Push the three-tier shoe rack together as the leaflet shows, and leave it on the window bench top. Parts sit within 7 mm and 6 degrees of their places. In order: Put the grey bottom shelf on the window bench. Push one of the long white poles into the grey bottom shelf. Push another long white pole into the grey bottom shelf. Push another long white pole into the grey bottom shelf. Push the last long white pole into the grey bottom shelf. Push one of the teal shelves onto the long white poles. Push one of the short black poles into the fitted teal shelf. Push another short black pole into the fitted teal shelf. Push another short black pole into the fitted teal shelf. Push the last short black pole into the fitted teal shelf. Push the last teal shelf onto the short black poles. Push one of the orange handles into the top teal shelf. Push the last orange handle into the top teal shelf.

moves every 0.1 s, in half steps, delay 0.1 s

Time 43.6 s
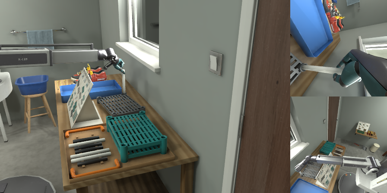C520 R456634724558578523465498594000t514534622i516565622m507533577r492530570l483531562e418590674

R500508494t500501500i500499500r499500500l500500501
R500508496t500499500i500500499m500500499r500500501l501500500
R502508496i500500499m500500499r501500500l501500500
R502506498t500499500i500501500r500500499l501500500
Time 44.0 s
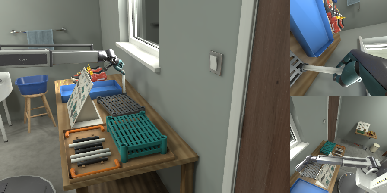C520 R456636723558578523465498594001t514533622i516566623m507533578r492530570l483531562e418592674

Rt500499500r500500499
Rt500497500i500503500
Ri500503500m500500501l500500501
Rt501494500i500504500m500501503r499501503l500500504
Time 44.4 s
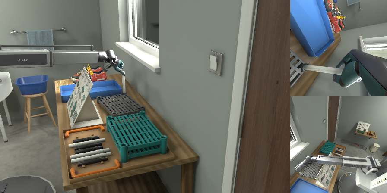C520 R456637723558578523465498594004t514531622i516567623m507533577r492530570l483531562e418592674

Rm500502505r499500505l499501506
Ri499502500m500503505r499500505l500501506
R500498498i499500500m499502504r500501504l500501505
R500488498m499501503l500501502
